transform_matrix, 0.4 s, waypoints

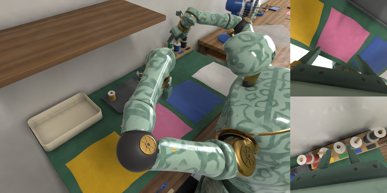R 655 -391 931, 50 -21 -84, -38 -93 0, 50. L 453 165 949, 0 0 -100, 0 -100 0, 110. Base. Camera 229 608 1480, 38 -61 -69, -85 -53 0
right matrix: 0.780 -0.376 0.500 0.655 -0.315 -0.927 -0.206 -0.391 0.541 0.003 -0.841 0.931; gripper: 0.050
left matrix: 1.000 0.001 -0.001 0.453 0.001 -1.000 0.000 0.165 -0.001 0.000 -1.000 0.949; gripper: 0.110
base: 0.000 0.000 0.000

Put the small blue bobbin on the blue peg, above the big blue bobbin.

right matrix: 0.791 -0.339 0.509 0.646 -0.283 -0.941 -0.186 -0.331 0.542 0.003 -0.840 0.946
left matrix: 1.000 0.001 0.000 0.453 0.001 -1.000 0.000 0.165 0.000 0.000 -1.000 0.949
